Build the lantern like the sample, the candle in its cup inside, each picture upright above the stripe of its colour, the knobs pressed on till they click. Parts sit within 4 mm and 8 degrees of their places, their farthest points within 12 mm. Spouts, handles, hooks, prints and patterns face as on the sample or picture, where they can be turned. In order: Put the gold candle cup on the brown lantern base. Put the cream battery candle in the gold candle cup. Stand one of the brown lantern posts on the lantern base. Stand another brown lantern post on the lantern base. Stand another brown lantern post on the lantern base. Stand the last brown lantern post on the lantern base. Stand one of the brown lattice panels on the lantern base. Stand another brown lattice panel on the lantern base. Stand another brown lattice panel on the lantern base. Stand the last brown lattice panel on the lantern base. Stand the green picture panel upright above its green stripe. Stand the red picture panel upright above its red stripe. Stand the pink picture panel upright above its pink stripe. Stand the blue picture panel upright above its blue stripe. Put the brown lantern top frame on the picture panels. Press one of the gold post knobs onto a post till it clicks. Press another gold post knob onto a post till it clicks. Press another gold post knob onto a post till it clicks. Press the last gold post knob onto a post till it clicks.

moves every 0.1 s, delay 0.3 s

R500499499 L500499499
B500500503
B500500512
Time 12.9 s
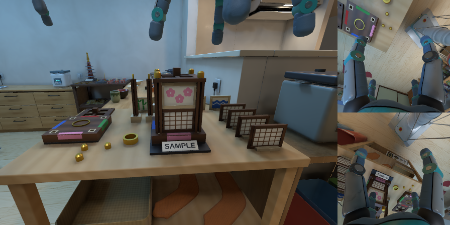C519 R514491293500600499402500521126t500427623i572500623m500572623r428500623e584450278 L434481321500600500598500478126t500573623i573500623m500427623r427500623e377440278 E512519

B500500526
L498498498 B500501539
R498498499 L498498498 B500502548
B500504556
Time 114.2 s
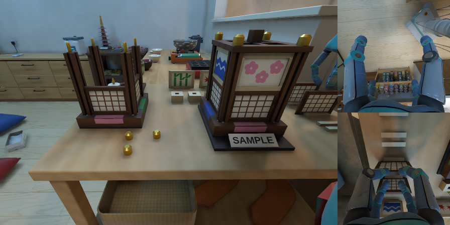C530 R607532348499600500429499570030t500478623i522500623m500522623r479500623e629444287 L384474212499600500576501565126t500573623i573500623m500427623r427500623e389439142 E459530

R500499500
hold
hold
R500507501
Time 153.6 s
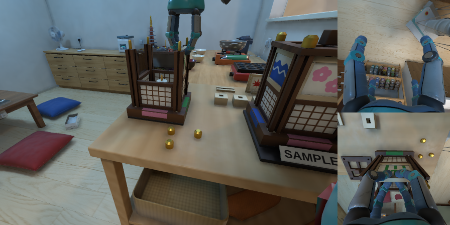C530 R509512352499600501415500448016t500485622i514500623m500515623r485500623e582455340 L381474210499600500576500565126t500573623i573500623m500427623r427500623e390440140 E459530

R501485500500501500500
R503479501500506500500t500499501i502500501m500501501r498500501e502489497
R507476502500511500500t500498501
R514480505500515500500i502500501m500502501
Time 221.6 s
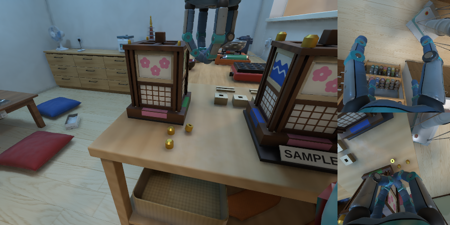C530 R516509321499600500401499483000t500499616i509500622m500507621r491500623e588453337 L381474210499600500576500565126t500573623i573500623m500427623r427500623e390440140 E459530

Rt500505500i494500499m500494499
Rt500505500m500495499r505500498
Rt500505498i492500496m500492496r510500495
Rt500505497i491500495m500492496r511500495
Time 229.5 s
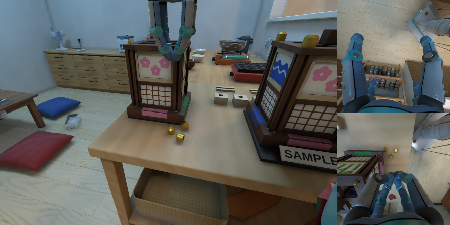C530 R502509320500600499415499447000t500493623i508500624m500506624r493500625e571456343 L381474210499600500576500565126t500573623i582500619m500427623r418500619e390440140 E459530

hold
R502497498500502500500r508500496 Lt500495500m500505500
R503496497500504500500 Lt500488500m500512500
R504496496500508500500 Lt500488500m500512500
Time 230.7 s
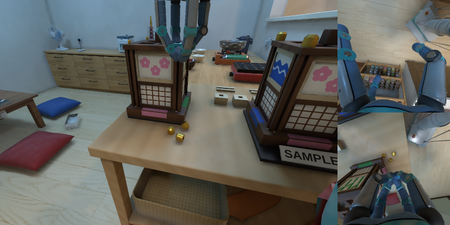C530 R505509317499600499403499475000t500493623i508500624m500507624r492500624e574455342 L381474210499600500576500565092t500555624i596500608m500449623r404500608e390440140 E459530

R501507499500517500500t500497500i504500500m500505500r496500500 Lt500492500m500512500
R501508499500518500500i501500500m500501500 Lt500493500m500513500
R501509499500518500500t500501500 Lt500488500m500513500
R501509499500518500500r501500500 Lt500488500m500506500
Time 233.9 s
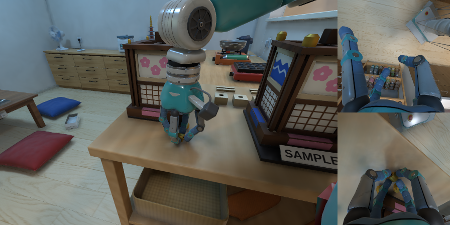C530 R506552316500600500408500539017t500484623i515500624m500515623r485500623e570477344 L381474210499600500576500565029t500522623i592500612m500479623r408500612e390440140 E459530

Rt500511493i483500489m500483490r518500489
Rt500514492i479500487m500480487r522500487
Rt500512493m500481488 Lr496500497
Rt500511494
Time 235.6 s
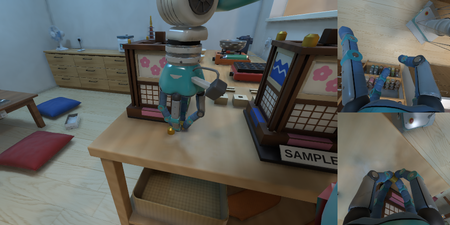C530 R506543316499600500404499527010t500489622i512500623m500513623r487500623e571472344 L381474210499600500576500565029t500522623i592500612m500479623r409500613e390440140 E459530

R490494498500481500500
R489496498500481500500e486497501
R488497498500481500500t500510495i480501489r521501488 Lr497500497
R487499498500481500500i481501489m499480488r521501487 Lr497500497
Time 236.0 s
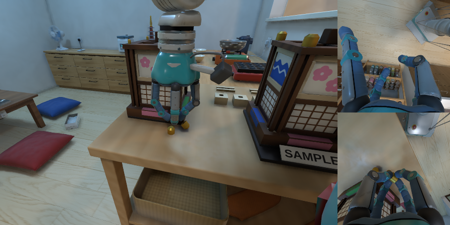C530 R502539316499600500400499499010t500489622i512500623m500512623r487500623e568470345 L381474210499600500576500565029t500522623i592500612m500479623r409500613e390440140 E459530

R485501498500481500500i481501489r521501487 Lr497500497
R484502498500482500500i481501488m499481488r521501487 Lr498500498
R484503498501482500500i480501488m499481488r521501487
R484503498501481501500i481502489m499481488r521501487
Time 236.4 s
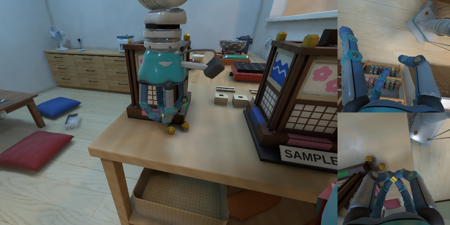C530 R497539315499600500405499470011t500488622i512500623m500512623r487500623e562469345 L381474210499600500576500565029t500522623i592500612m500479623r407500612e390440140 E459530

R485503498500481501500i481502489m499481488r521502487 Lr498500498
R487503498500481500500i481502489m499481488r521502487 Lr496500496
R488503498500481500500i481502489m499481488r521502487
R487505498500483500500i481502489m499481488r521502487
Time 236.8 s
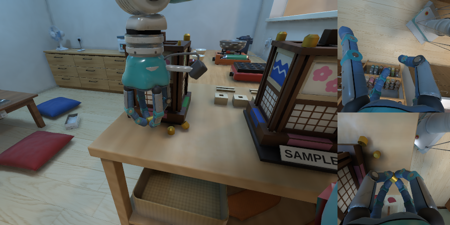C530 R489541314499600500417499444011t500488622i512500623m500512623r487500623e555471345 L381474210499600500576500565029t500522623i592500612m500479623r408500612e390440140 E459530

R486506498501486500500i481502489m499481488r521502487
R490507498501490500500i481502489m499481488r521502487
R496506499500494500500i481502489m499481488r521502487
R500504499i481502489m499481488r521502487
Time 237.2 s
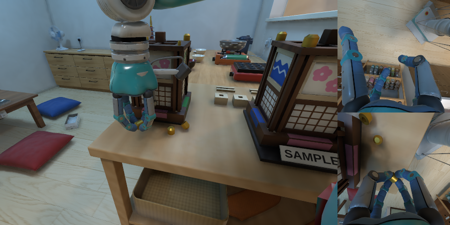C530 R483543314499600500435499424011t500488622i512500623m500512623r487500623e549473345 L381474210499600500576500565029t500522623i592500612m500479623r408500612e390440140 E459530

Ri481502489m499481488r521502487
Ri481502489m499481488r521502487
R500498500i481502489m499481488r521502487
R500499500i481502489m499481488r521502487
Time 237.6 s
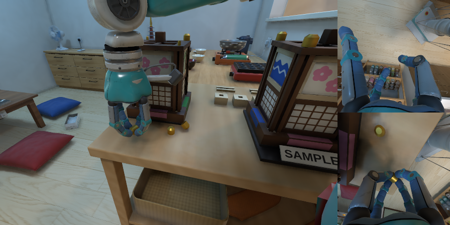C530 R481546313499600500441499419011t500488622i512500623m500512623r487500623e546475344 L381474210499600500576500565029t500522623i592500612m500479623r408500612e390440140 E459530

R500502499500501500500i481502489m499481488r521502487
R501506499500503500500i481502489m499480488r521502487
R501510500i481502489m499480488r521502487
R501512500i481502489m499481488r521502487
R501510499i481502489m499481488r521502487
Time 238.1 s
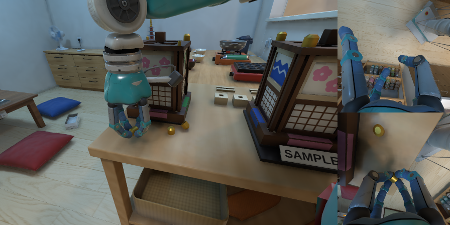C530 R481547313499600500440499420011t500488622i512500623m500512623r487500623e546476344 L381474210499600500576500565029t500522623i592500612m500479623r408500612e390440140 E459530

R500506499i481502489m499481488r521502487
Ri481503489m499480488r521502487
Rt500508496i486502493m499485492r517502491
Rt500503499i495501498m500495498r506501498
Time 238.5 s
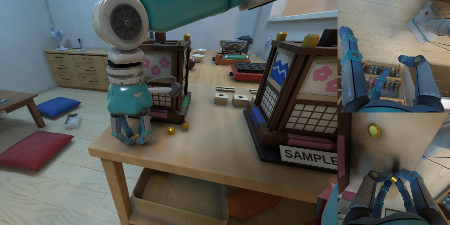C530 R482552313499600500439499421011t500488622i512500623m500512623r487500623e545479344 L381474210499600500576500565029t500522623i592500612m500479623r408500612e390440140 E459530

Rt500499500i501500500m500501500r499500500
Rt500498500i502500500m500502500r498500500
Rt500497499i503500499m500503499r497500499
Rt500496499i504500499m500504499r496500499
Rt500492500i508500500m500507500r492500500
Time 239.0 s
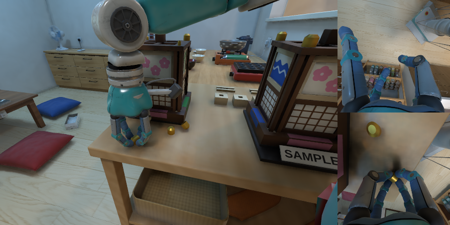C530 R481552313499600500439499421013t500487623i513500623m500514623r486500624e545479344 L381474210499600500576500565029t500522623i592500612m500479623r408500612e390440140 E459530

Ri507500501r494500500
hold
Ri502500500
hold
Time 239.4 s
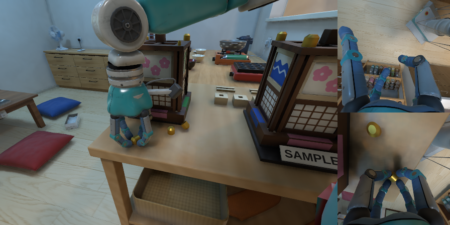C530 R481552313499600500439499421021t500483622i517500622m500517622r482500623e545479344 L381474210499600500576500565029t500522623i592500612m500479623r408500612e390440140 E459530

hold
R501494500501499500500
R502488499501498500500e500490501
R507479496501496501500
R515474493502495501500
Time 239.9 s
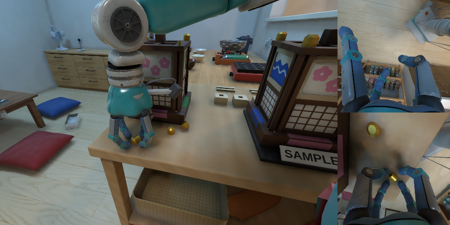C530 R481552313499600500439499421030t500478623i522500623m500522623r478500623e545479344 L381474210499600500576500565029t500522623i592500612m500479623r408500612e390440140 E459530

R528476488503493501500
R539482486503492501500
R544487494504491501500
R544491507504490501500
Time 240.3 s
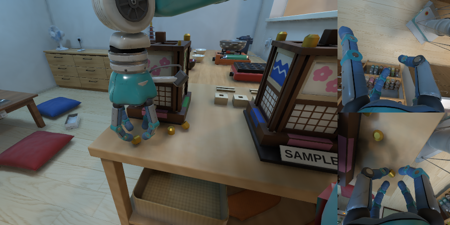C530 R485545312498600502443501418030t500478623i522500623m500522623r478500623e548473345 L381474210499600500576500565029t500522623i592500612m500479623r408500612e390440140 E459530

R535493524503490501500
R524495536503491500500
R516501537503492500500
R511508531503494500500
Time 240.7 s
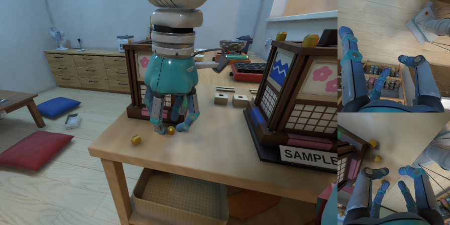C530 R503539311496600508455505411030t500478623i522500623m500522623r478500623e564467345 L381474210500600500576500565029t500522623i592500612m500479623r408500612e390440140 E459530

R506511518502496500500
R502510505
R501506500
hold
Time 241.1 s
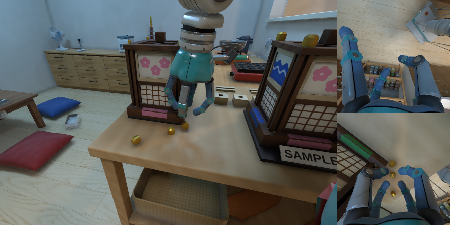C530 R510540326494599511465508407030t500478623i522500623m500522623r478500623e579464342 L381474210499600500576500565029t500522623i592500612m500479623r408500612e390440140 E459530

hold
R500498499
R500499499
R500504499500499500500
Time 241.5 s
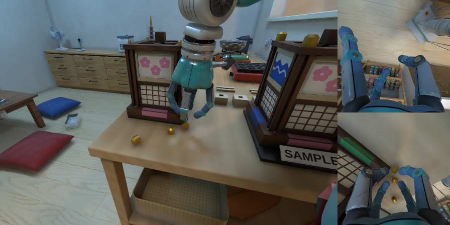C530 R511543327494599512467509406030t500478623i522500623m500522623r478500623e580465342 L381474210499600500576500565029t500522623i592500612m500479623r408500612e390440140 E459530

R500510500
R500515500500499500500
R500517499e496508502
R500514499e496505502
R500508500
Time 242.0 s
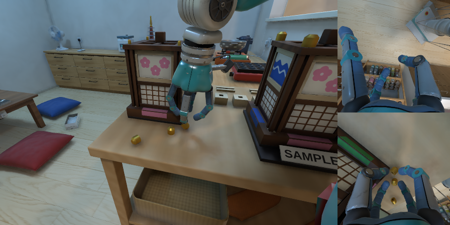C530 R511545327494599512468509406030t500478623i522500623m500522623r478500623e579467343 L381474210499600500576500565029t500522623i592500612m500479623r408500612e390440140 E459530

R500503500
hold
R501499499
Rt500503500i496500500m500496500r504500500
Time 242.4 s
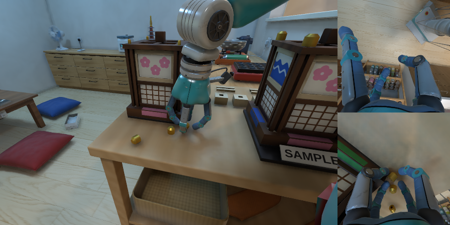C530 R510551327493599512468509406030t500478623i522500623m500522623r478500623e577469343 L381474210499600500576500565029t500522623i592500612m500479623r408500612e390440140 E459530

Rt500504500m500495500r505500500
Ri495500500
Rt500504500i495500500m500495500r505500500
Rt500504500i495500500m500495500r505500500
Ri495500500m500495500r505500500
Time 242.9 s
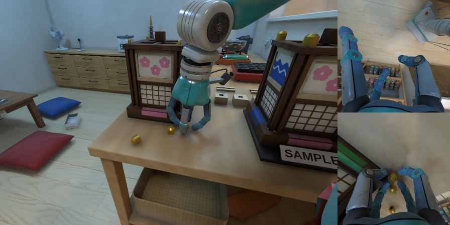C530 R511552327493599512468509406026t500480623i520500623m500520623r480500623e577470343 L381474210499600500576500565029t500522623i592500612m500479623r408500612e390440140 E459530

Rt500504501i495500500m500495500r505500500
Rt500499501i500500499m500495500r500500499
Rt500501500i497500499m500498499r503500499
Rt500506497i490500495m500491495r511500495
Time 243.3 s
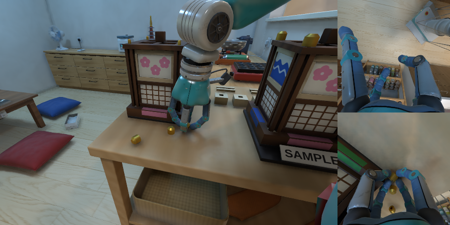C530 R511552327493599512468509406017t500484623i516500623m500514623r484500624e577470343 L381474210499600500576500565029t500522623i592500612m500479623r408500612e390440140 E459530

Rt500512493i483500491m500485491r518500491
Rt500514492i480500488m500481488r521500488
Ri481500489
hold
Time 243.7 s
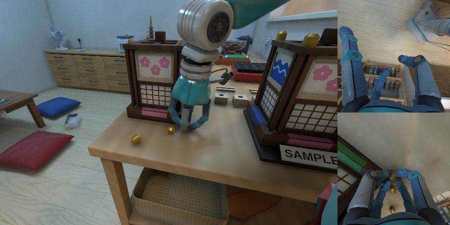C530 R511552327493599512468509406014t500485624i515500623m500512623r485500623e577469343 L381474210499600500576500565029t500522623i592500612m500479623r408500612e390440140 E459530

hold
R501493500m500483490
R501487500
R500482500500503501500
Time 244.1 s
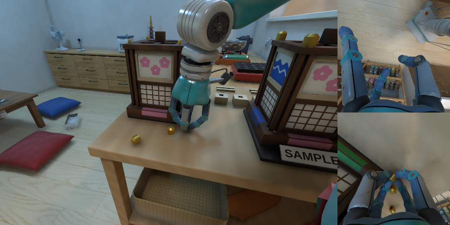C530 R511552327493599512468509406011t500487622i513500622m500511622r487500623e577469343 L381474210499600500576500565029t500522623i592500612m500479623r408500612e390440140 E459530

R500480499500506501500
R501481495500511500500
R502483492500515500500
R503487489500518500500
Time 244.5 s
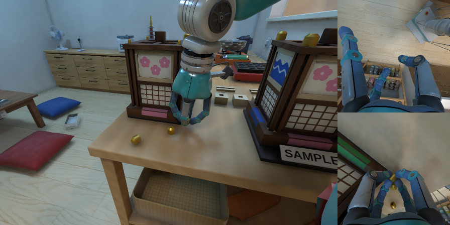C530 R511547327493599512466509406011t500487622i513500622m500511622r487500623e578467343 L381474210499600500576500565029t500522623i592500612m500479623r408500612e390440140 E459530

R504490487500519500500
R505493485500519500500
R506495484500519500500
R506495483500519500500
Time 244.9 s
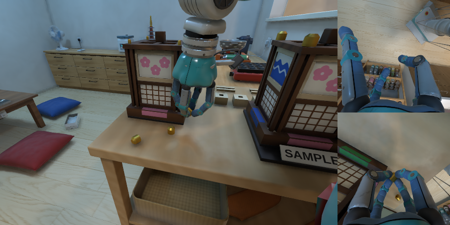C530 R512540324496599513447509415011t500487622i513500622m500511622r487500623e578464343 L381474210499600500576500565029t500522623i592500612m500479623r408500612e390440140 E459530

R505496482500519500500
R503497486500515500500
R501498491500510500500e497516501
R500498493500508500500e504541499
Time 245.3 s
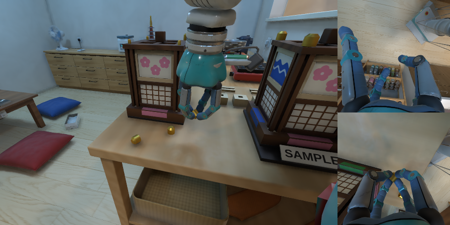C530 R514538317500599514426509434011t500487622i513500622m500511622r487500623e576465343 L381474210499600500576500565029t500522623i592500612m500479623r408500612e390440140 E459530

R500498493500509500500i482499490r519499489e504563494
R499498493500512500500e499555493
R496497492500516500500e489531496
R492496492500518500500e483508502
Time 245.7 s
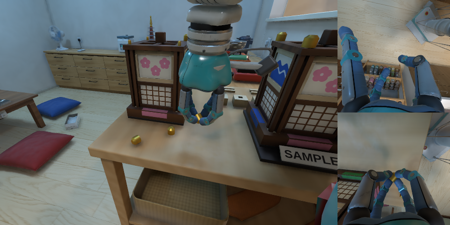C530 R515538313502599513415509448011t500487622i513500622m500511622r487500623e575474344 L381474210499600500576500565029t500522623i592500612m500479623r408500612e390440140 E459530

R489496493500519500500e479497504
R486496496500519500500e478491505
R483496498500519500500e478489505
R481497500500519500500e479494503
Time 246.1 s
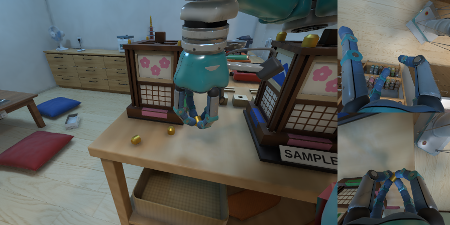C530 R513537309505599512405509469011t500487622i513500622m500511622r487500623e571489342 L381474210499600500576500565029t500522623i592500612m500479623r408500612e390440140 E459530

R481499501500519501500i483499491r519499489e481493502
R484501501500520501500e483494501
R486502501500519500500e486500500
R488505501500519500500t500512493i482499490r519499489e490506499
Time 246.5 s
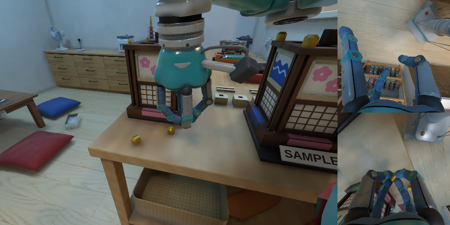C530 R506536308509599510400509497011t500487622i513500622m500511622r487500623e562486344 L381474210499600500576500565029t500522623i592500612m500479623r408500612e390440140 E459530

R490509500500519500500
R493512500500518501500
R496513500500516501500
R498512500500512500500i482499490r519499489
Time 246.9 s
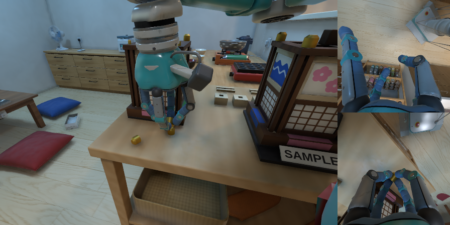C530 R499538309511599507404509526011t500487622i513500623m500511622r487500623e555486344 L381474210499600500576500565029t500522623i592500612m500479623r408500612e390440140 E459530

R500510500500507500500i482499490r519499489
R500506500i482499490r519499489
Ri482499490r519499488
R501499499500500500500i482499490r519499488
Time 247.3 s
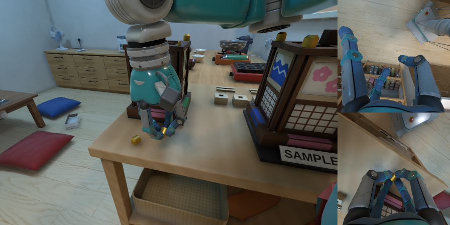C530 R497544309513599504413509548010t500487622i513500623m500511622r487500623e554490343 L381474210499600500576500565029t500522623i592500612m500479623r408500612e390440140 E459530

Ri482499490r519499488
Ri482499490r519499488
R500499500499501501500i482499490r519499488
R501499500498502503500i482499490r519499488
R502500501496503506500i482499490r519499488
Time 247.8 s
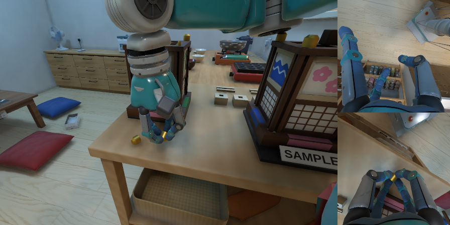C530 R497546309512599503414509551010t500487622i513500623m500511622r487500623e554491343 L381474210499600500576500565029t500522623i592500612m500479623r408500612e390440140 E459530

R503502502493505509500i482499490r519499488
R501498499500500500500i482498490r519499488
Ri482498490r519498488
R501499500i483498490r519498488
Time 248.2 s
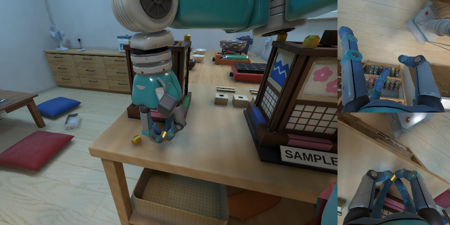C530 R497546309510600501415508552010t500487622i513500623m500511622r487500623e557492343 L381474210500600500576500565029t500522623i592500612m500479623r408500612e390440140 E459530

Ri483498490r519498488
Ri482498490r519498488
R501499499i482498490m501484490r519498488e500497501
Ri483498490m501484490r519498488e497487503
Ri483498490m501484490r519498488e496474506
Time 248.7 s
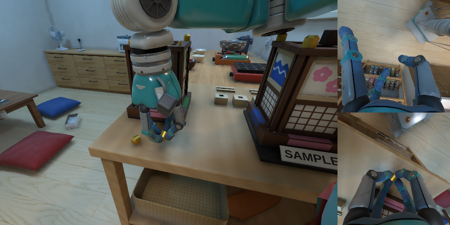C530 R497545309510600501415508552010t500487622i513500622m500511622r487500623e556491343 L381474210500600500576500565029t500522623i592500612m500479623r408500612e390440140 E459530

Ri483498490m501484490r519498488e494472505
Ri483498490m501484490r519498488e494472504
Ri483498490m501484490r519498488e493472503
Ri483498491m501484491r519498489e494476502
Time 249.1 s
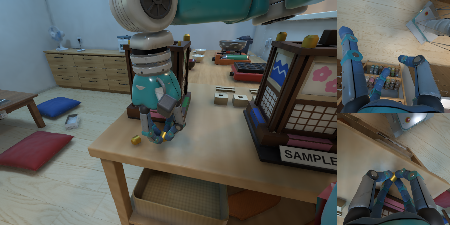C530 R497546309510600501415508552010t500487622i513500622m500511622r487500623e555486344 L381474210499600500576500565029t500522623i592500612m500479623r408500612e390440140 E459530

Ri483498491m501484491r519498489
Ri483498491m501484491r519498489
Ri482498490m501484490r519498488
Ri482498490m501483490r519498488
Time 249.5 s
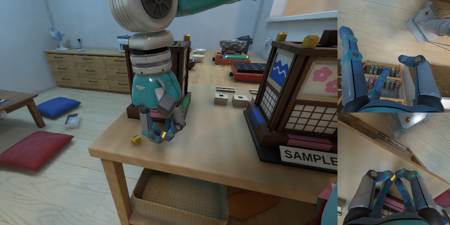C530 R497546309510599502415508552010t500487622i513500623m500511622r487500623e552474345 L381474210499600500576500565029t500522623i592500612m500479623r408500612e390440140 E459530

Ri482498490m501483490r519498488
R501499500499500501500i482498490m501484490r519498488
R501499500498501502500i482498490m501484490r519498488
R502500500497503504500i482498490m501484490r519498488
R502501501495504507500i482498490m501484490r519498488
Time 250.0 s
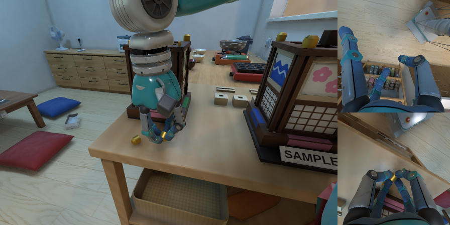C530 R497546309510600501415508552010t500487622i513500623m500511622r487500623e552474345 L381474210499600500576500565029t500522623i592500612m500479623r408500612e390440140 E459530

R503502502493505510500i482498490m501484490r519498488
R503502502492506511500i482498490m501484491r519498488
R503504502493506509500i482498490m501484491r519498488
R502509501495504506500i482498490m501484491r519498488
